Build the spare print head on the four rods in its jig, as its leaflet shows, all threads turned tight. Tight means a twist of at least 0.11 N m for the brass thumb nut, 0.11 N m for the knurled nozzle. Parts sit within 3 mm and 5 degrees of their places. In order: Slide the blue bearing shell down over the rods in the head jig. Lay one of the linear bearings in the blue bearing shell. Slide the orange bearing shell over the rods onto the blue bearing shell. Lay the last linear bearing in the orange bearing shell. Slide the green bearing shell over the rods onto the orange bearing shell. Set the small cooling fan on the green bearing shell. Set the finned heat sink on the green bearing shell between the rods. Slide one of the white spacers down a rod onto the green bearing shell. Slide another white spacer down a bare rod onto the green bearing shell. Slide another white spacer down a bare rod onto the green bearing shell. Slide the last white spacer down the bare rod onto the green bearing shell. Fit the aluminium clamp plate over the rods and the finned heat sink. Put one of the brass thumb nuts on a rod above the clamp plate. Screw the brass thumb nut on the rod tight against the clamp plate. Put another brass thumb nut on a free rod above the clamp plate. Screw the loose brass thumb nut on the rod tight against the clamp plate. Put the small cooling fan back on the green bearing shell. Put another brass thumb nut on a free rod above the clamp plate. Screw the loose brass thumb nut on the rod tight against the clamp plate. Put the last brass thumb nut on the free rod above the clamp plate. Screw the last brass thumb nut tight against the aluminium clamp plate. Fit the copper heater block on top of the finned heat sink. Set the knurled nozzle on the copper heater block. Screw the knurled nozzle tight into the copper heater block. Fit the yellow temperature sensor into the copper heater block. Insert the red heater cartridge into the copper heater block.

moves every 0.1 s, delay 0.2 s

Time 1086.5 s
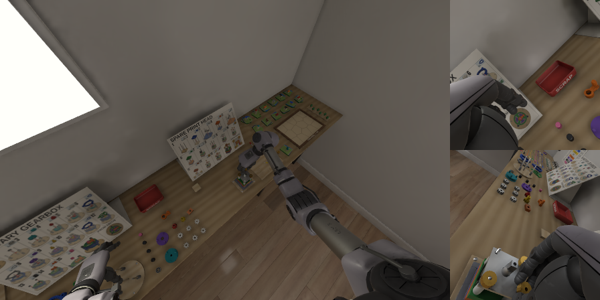C558 R529703343499600500410499456009t515535624i521559625m505560625r488543556l472540551e566643280 L405675241500600500547500412096t515512623i526395624m505394625r484394622l460398603e449651149 E472558

R500501500
R500502500
R500502500
R500502500
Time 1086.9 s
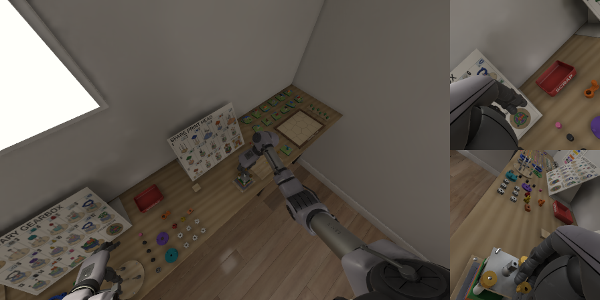C558 R529703343499600500410499456009t515535624i521559625m505560625r488543556l472540551e566643280 L405675241500600500547500412096t515512623i526395624m505394625r484394622l460398603e449651149 E472558

hold
hold
Rt501509498i500496499
Rt501504499i500498499m500497499
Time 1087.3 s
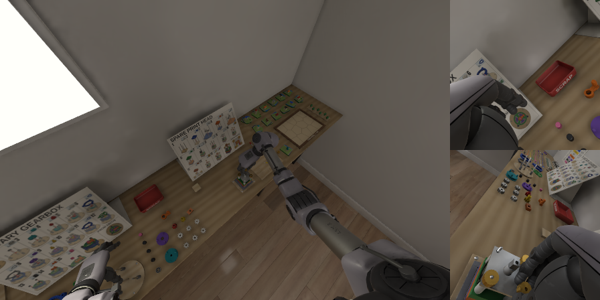C558 R529704343499600500410499456009t515535624i521559625m505560625r488543556l472540551e566643280 L405675241500600500547500412096t515512623i526395624m505394625r484394622l460398603e449651149 E472558

Rt500500499i500501500m500501500
Rt500500499
Rt500499500i500501500m500501500
Ri500501500m500501500
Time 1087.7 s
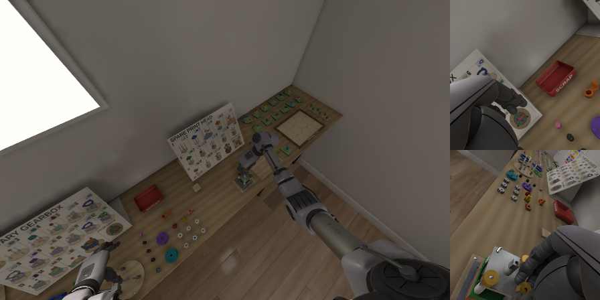C558 R529704343499600500410499456011t515534624i522560625m505561625r488543556l472540551e566643280 L405675241500600500547500412096t515512623i526395624m505394625r484394622l460398603e449651149 E472558

Rt500498500i500502500m500502500
Rt500497500i500504500m500504500
Ri500504500m500503500
Rt500498500m500501500r500499502l500499502
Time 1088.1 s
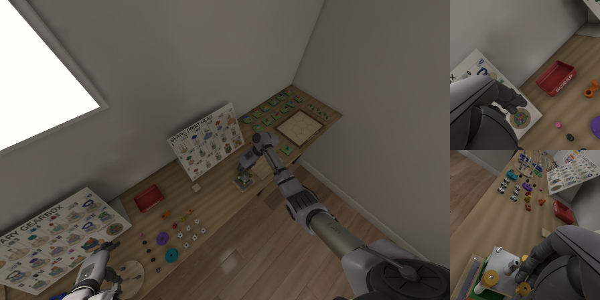C558 R529704343499600500410499456014t515533624i522561625m505563625r488543556l472540551e566643280 L405675241500600500547500412096t515512623i526395624m505394625r484394622l460398603e449651149 E472558

Rt500498500r500499505l500499504
Rr500499505l500499504
Rr500499504l500499503
hold
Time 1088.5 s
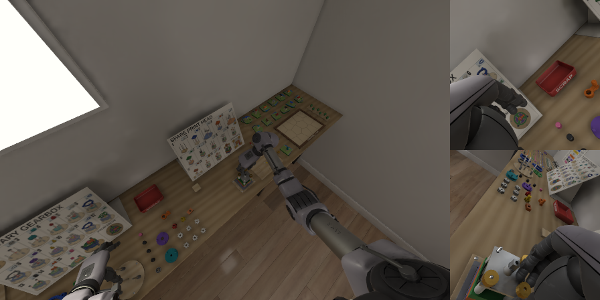C558 R529704343499600500410499456020t514530624i522565625m505565625r488542558l472539553e566643280 L405675241500600500547500412096t515512623i526395624m505394625r484394622l460398603e449651149 E472558

hold
R499497501501497500500
R499495502501495500500r500500501l500500501
R500497502500494500500r500499502l500499502
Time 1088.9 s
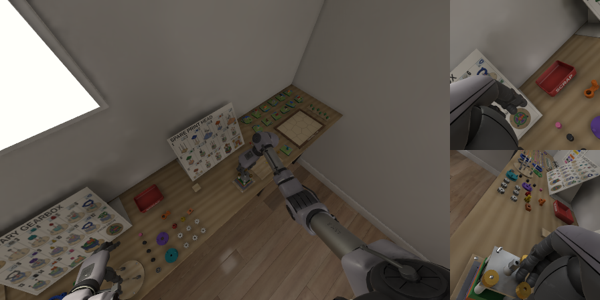C558 R529704343499600500410500456021t514529624i522565625m505565625r489541562l473538556e566643280 L405675241500600500547500412096t515512623i526395624m505394625r484394622l460398603e449651149 E472558

R500500500499495500500r500499503l500499503
R500501500500497500500
Rr500500502
R500500500
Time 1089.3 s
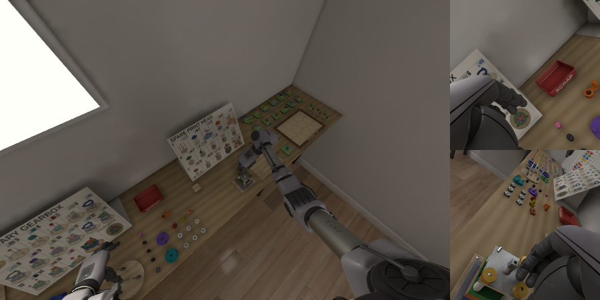C558 R529703343499600500414499449021t514529624i522565625m505565625r489540565l473537558e564641282 L405675241500600500547500412096t515512623i526395624m505394625r484394622l460398603e449651149 E472558

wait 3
Rt501503500i500497500m500497500
Rt501504500i500495500m500496500
Rm500496500
Rt500503500i500497500m500496500
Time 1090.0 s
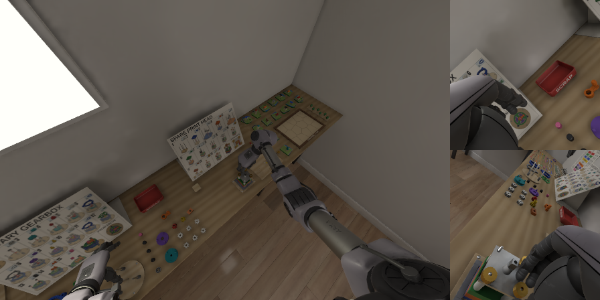C558 R529703344499600501414500449020t515529624i522564625m505564625r489540566l473537559e564641282 L405675241500600500547500412096t515512623i526395624m505394625r484394622l460398603e449651149 E472558

Rt500503500i500500499m500496500
Rt500501500m500495500
Rt500502499i500497499m500499499
Rt500507498i499494499m500497498r500501498l500501499
